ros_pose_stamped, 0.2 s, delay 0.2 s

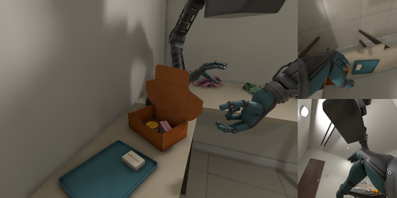R -8 -15 212, -82 53 -20, 7 44 89, 96, tips 15 -12 123, 21 106 124, 4 106 125, -13 107 122. L 195 364 193, 99 -13 -7, 8 10 99, 46, tips 15 -16 125, 24 -77 125, 6 -77 125, -10 -40 66. Base. Camera 454 733 419, -12 -91 -40, -99 13 0
right_pose: {position: {x: -0.0078, y: -0.0150, z: 0.2117}, orientation: {x: 0.221, y: -0.741, z: -0.481, w: 0.413}}
right_gripper: {position: 0.0960}
right_thumb: {thumb_x: 0.0150, thumb_y: -0.0120, thumb_z: 0.1231}
right_index: {index_x: 0.0211, index_y: 0.1057, index_z: 0.1242}
right_middle: {middle_x: 0.0040, middle_y: 0.1063, middle_z: 0.1253}
right_ring: {ring_x: -0.0125, ring_y: 0.1067, ring_z: 0.1216}
left_pose: {position: {x: 0.1953, y: 0.3642, z: 0.1925}, orientation: {x: 0.523, y: 0.510, z: 0.421, w: 0.538}}
left_gripper: {position: 0.0458}
left_thumb: {thumb_x: 0.0153, thumb_y: -0.0163, thumb_z: 0.1245}
left_index: {index_x: 0.0240, index_y: -0.0772, index_z: 0.1254}
left_middle: {middle_x: 0.0060, middle_y: -0.0769, middle_z: 0.1252}
left_ring: {ring_x: -0.0100, ring_y: -0.0399, ring_z: 0.0661}
base: {forward: 0.0000, left: 0.0000, turn_left: 0.000}

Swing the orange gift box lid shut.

right_pose: {position: {x: 0.0685, y: -0.0257, z: 0.2178}, orientation: {x: -0.068, y: -0.734, z: -0.471, w: 0.484}}
left_pose: {position: {x: 0.1820, y: 0.2736, z: 0.2006}, orientation: {x: 0.668, y: 0.344, z: 0.481, w: 0.452}}
left_gripper: {position: 0.0460}
left_thumb: {thumb_x: 0.0154, thumb_y: -0.0162, thumb_z: 0.1244}
left_ring: {ring_x: -0.0099, ring_y: -0.0399, ring_z: 0.0662}
base: {forward: -0.0001, left: -0.0002, turn_left: 0.000}
